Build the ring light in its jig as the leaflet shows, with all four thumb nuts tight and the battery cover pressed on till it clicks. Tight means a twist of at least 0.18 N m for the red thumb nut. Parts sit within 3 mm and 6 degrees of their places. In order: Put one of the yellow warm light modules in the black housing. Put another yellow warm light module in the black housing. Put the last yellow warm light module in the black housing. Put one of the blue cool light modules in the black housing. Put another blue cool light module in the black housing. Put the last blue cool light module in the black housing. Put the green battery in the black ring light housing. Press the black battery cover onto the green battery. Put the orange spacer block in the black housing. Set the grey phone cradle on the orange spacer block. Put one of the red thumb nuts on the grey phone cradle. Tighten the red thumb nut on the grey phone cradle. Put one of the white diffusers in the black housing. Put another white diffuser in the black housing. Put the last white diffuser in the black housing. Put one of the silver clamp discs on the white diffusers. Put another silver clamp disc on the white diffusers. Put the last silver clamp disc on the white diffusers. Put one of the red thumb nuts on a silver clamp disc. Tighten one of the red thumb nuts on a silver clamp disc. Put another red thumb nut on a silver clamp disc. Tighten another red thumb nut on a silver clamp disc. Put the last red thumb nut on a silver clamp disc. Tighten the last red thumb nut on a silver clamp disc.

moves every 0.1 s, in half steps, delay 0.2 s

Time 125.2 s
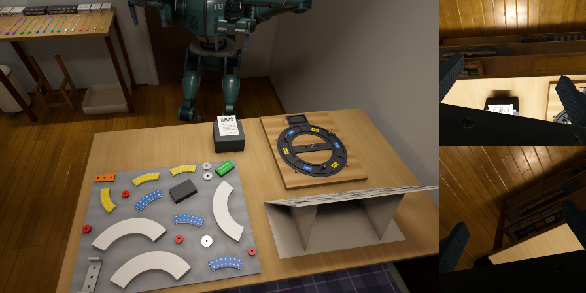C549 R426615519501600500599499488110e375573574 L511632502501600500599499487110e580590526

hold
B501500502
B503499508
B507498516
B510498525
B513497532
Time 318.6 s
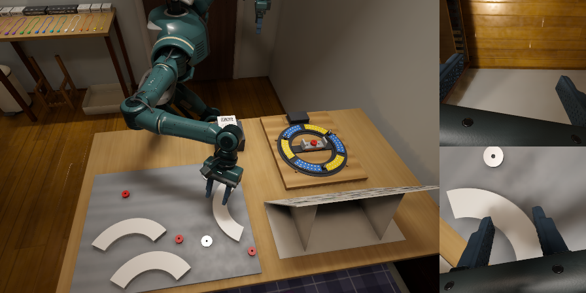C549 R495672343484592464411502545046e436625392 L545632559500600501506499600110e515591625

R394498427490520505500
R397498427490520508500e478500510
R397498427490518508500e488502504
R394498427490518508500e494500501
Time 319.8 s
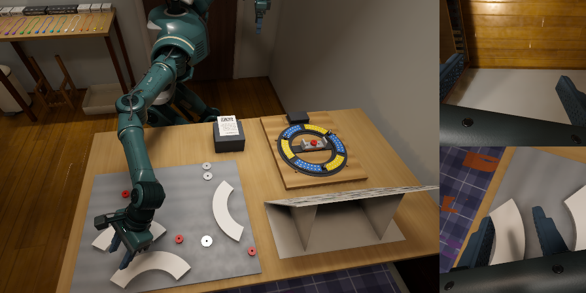C549 R433671299456579458432501573046e432624394 L544632559500600501506499600110e515591625

hold
R503500499
hold
R503502499500500500516
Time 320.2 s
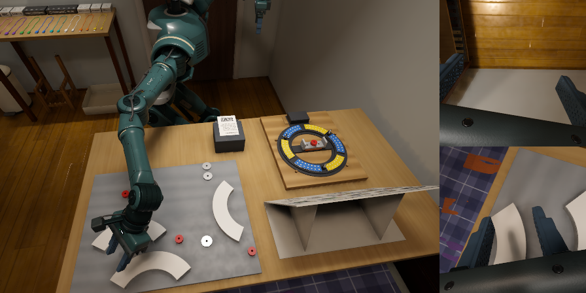C549 R432671298456579457432502573046e433624393 L545632559500600501506499600110e515591625

R503508499
R505520496
R512536489500498500500
R517546487
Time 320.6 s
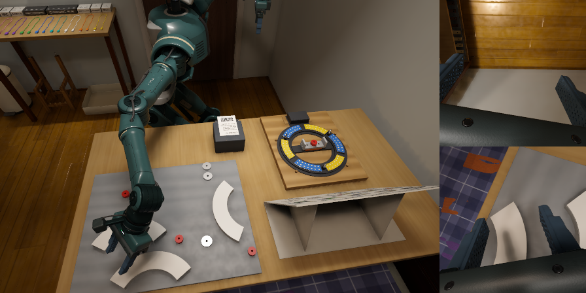C549 R433672298456579457432501573062e433625393 L545632559500600501506499600110e515591625

R515552491500498500500
R509552494
R504550498
R503538499
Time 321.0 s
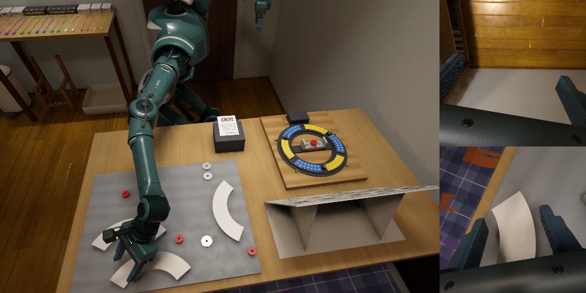C549 R436683296456579457431501572062e440627392 L545632559500600501506499600110e515591625

R500524500
R500510500
hold
R500500500
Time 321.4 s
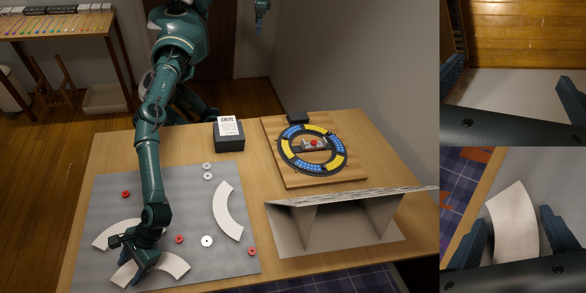C549 R436690296456579457431501572062e445629391 L545632559500600501506499600110e515591625

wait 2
R500500500499500502460
R500500500499500502460
R500500500500500500460
R500500500501500498460
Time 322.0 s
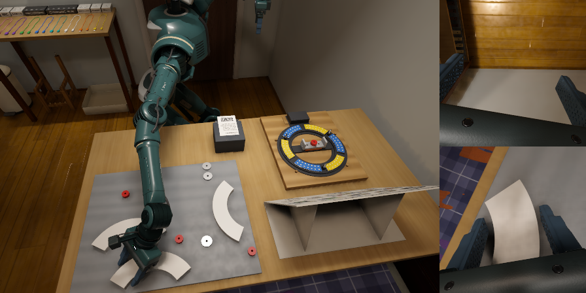C549 R436690295456579457431501572058e445629391 L545632559500600501506499600110e515591625

R500500500500500500490
R500500500500500500490
R500500500500500500490
hold
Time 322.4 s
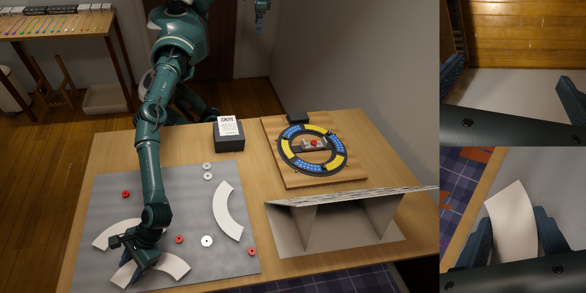C549 R436690295456579457431501572049e445629391 L545632559500600501506499600110e515591625

R500500500
hold
R500496500
R500488500
R501468503
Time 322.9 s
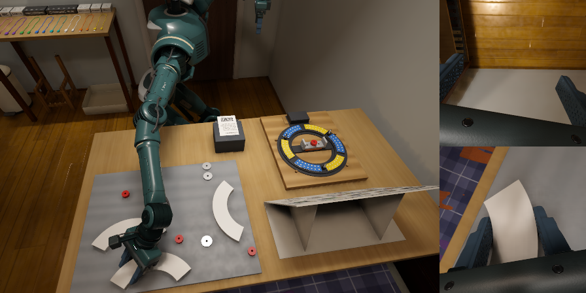C549 R436690295456579457431501572049e445629391 L545632559500600501506499600110e515591625

R504442505500498500500
R515428514500492500500
R532428527500484500500e431484516
R554444545500474500500e425486522
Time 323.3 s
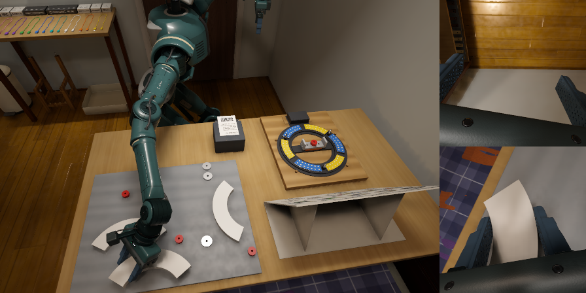C549 R436683296457579456430501572049e441627391 L545632559500600501506499600110e515591625

R575470561500466500500e430488525
R590490570500460500500e443490523
R599500576500456500500e458494519
R604504579503454499500e470498514
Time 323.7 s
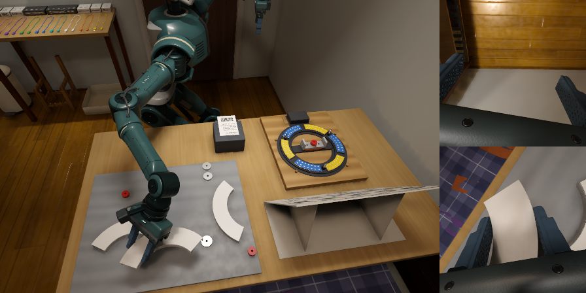C549 R448671305465578448418501557049e425624396 L544632559500600501506499600110e515591625

R604506579503456499500e483502508
R605506577503454499500
R606504575503454499500
R609504575502454501500
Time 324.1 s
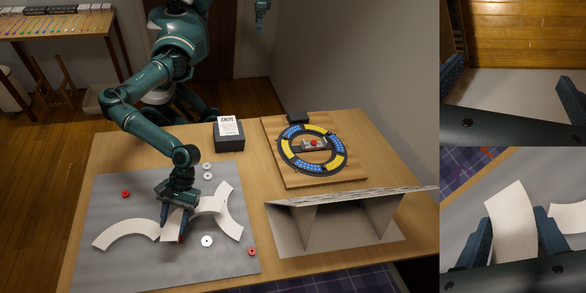C549 R470670322484578439404501527049e418623400 L544632559500600501506499600110e515591625

R610504573502454501500
R609502570501454498500e527508486
R608500569501454498500e530512486
R610500569500454500500
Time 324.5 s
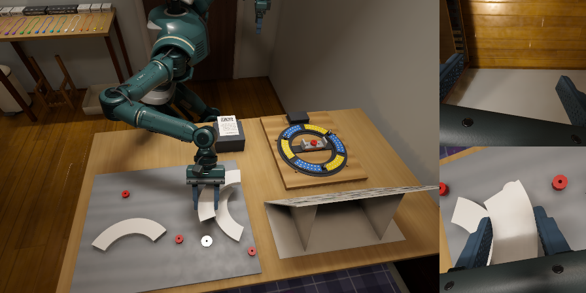C549 R493671339505578438400500493049e420622398 L545632559500600501506499600110e515591625

R611502567500454500500
R612502565500454500500
R612500563503456499500
R613498561503456499500
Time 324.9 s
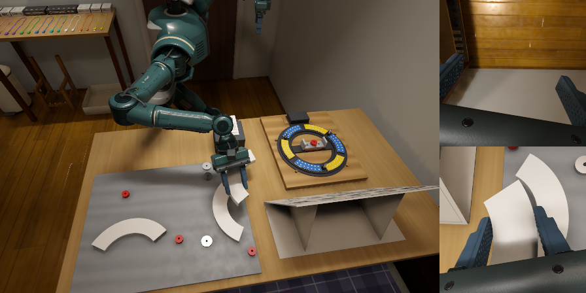C549 R518671354526578443409500459049e428624395 L545632559500600501506499600110e515591625

R614500559500454500500
R614500559500454500500
R613500556500456500500
R616500556501456498500
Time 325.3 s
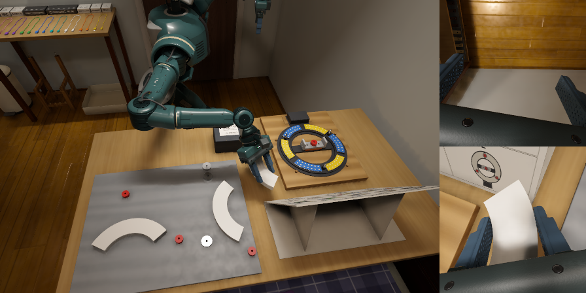C549 R543671368544578456429500430049e443625391 L545632559500600501506499600110e515591625

R615498553501456498500
R611498548500460500500e589508508
R601498542500468500500e586502513
R585500534500478500500
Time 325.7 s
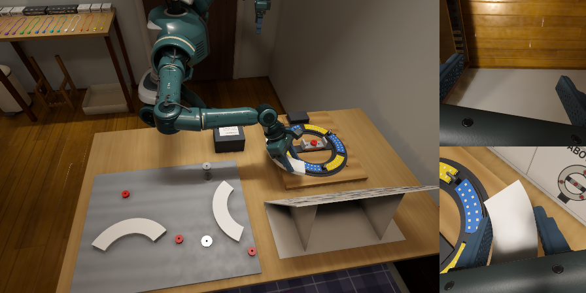C549 R568671381556579474456501410049e462628391 L544632559500600501506499600110e515591625

R554506519498490499500
R529512511
R510516504
R500514500500500500500
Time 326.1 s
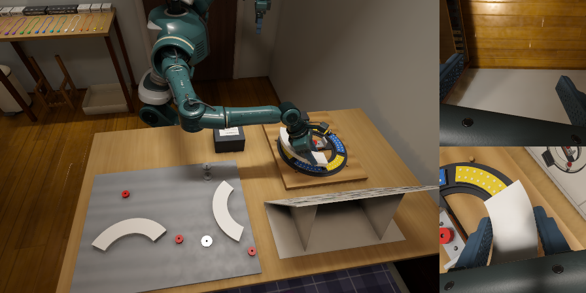C549 R587672389560579483473500404049e478629394 L545632559500600501506499600110e515591625

hold
hold
R500500500
hold
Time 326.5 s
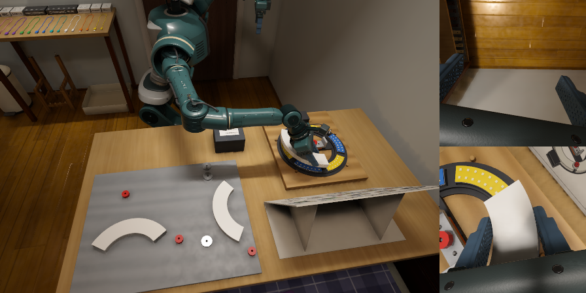C549 R588674389560578483473500404049e479629395 L545632559500600501506499600110e515591625

R500502500
R501504498
R501510498502500501500
R499520497503500499500
R499526497
R499528497
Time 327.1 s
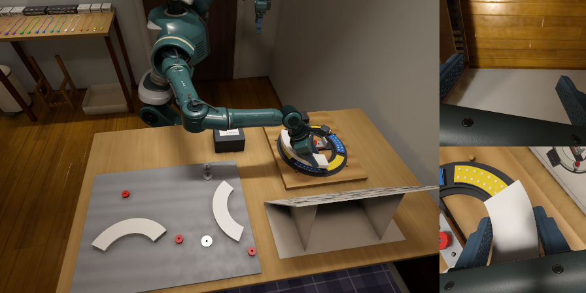C549 R588675389560579484473501404049e480630395 L545632559500600501506499600110e515591625

R500524500
R499516502
R499506502
R500502500
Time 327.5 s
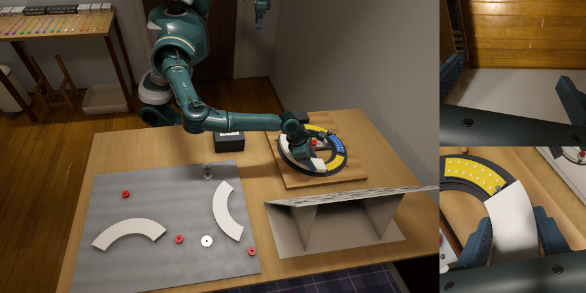C549 R588681389560578484473502404049e480631395 L545632559500600501506499600110e515591625

hold
hold
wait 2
R502504501498498499500
R502506501497498498500
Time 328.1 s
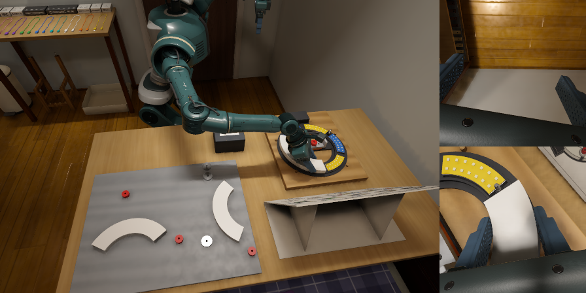C549 R588682389560578484473502404049e480632395 L545632559500600501506499600110e515591625

R499508502
R498508499
R500506500
R500506500
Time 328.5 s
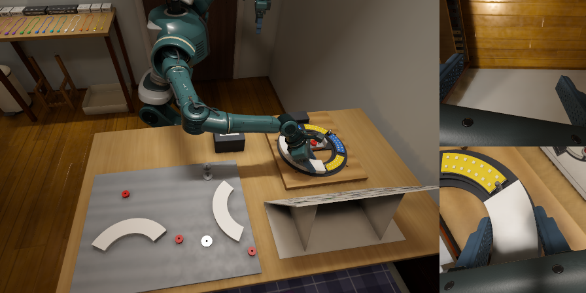C549 R588684389561577483474500404049e480632395 L545632559500600501506499600110e515591625

R500506500
R498504499
R499504502502502501500
hold
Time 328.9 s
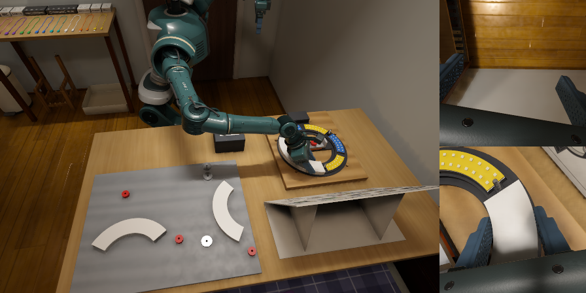C549 R588685389561577483473500404049e480632395 L545632559500600501506499600110e515591625

R500502500502500501500
hold
R500502500
hold
